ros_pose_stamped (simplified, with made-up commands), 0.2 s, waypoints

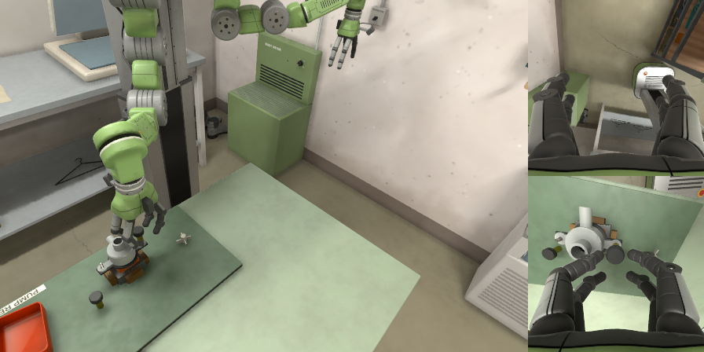R 318 -488 124, 0 -1 -100, 3 100 -1, 33, tips 18 -24 147, 18 24 147, -18 23 146, -18 -24 146. L 418 474 287, 0 0 -100, 0 -100 0, 126, tips 18 74 147, 18 -74 147, -18 -74 147, -18 74 147. Base. Camera 775 -781 745, -35 67 -65, 85 52 8
right_pose: {position: {x: 0.3180, y: -0.4883, z: 0.1242}, orientation: {x: -0.014, y: -1.000, z: 0.004, w: 0.002}}
right_gripper: {position: 0.0326}
right_thumb: {thumb_x: 0.0182, thumb_y: -0.0243, thumb_z: 0.1466}
right_index: {index_x: 0.0184, index_y: 0.0243, index_z: 0.1469}
right_middle: {middle_x: -0.0184, middle_y: 0.0234, middle_z: 0.1464}
right_ring: {ring_x: -0.0184, ring_y: -0.0237, ring_z: 0.1462}
left_pose: {position: {x: 0.4178, y: 0.4740, z: 0.2871}, orientation: {x: 1.000, y: 0.000, z: -0.001, w: 0.001}}
left_gripper: {position: 0.1261}
left_thumb: {thumb_x: 0.0184, thumb_y: 0.0740, thumb_z: 0.1466}
left_index: {index_x: 0.0184, index_y: -0.0741, index_z: 0.1465}
left_middle: {middle_x: -0.0184, middle_y: -0.0741, middle_z: 0.1465}
left_ring: {ring_x: -0.0184, ring_y: 0.0741, ring_z: 0.1465}
base: {forward: 0.0000, left: 0.0000, turn_left: 0.000}

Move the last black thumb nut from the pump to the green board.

right_pose: {position: {x: 0.3177, y: -0.4886, z: 0.1238}, orientation: {x: -0.007, y: -1.000, z: 0.000, w: 0.001}}
right_gripper: {position: 0.0239}
right_thumb: {thumb_x: 0.0182, thumb_y: -0.0189, thumb_z: 0.1466}
right_index: {index_x: 0.0184, index_y: 0.0178, index_z: 0.1469}
right_middle: {middle_x: -0.0184, middle_y: 0.0183, middle_z: 0.1464}
right_ring: {ring_x: -0.0184, ring_y: -0.0192, ring_z: 0.1462}
left_pose: {position: {x: 0.4181, y: 0.4737, z: 0.2871}, orientation: {x: 1.000, y: 0.000, z: -0.001, w: 0.001}}
base: {forward: 0.0000, left: -0.0001, turn_left: 0.000}
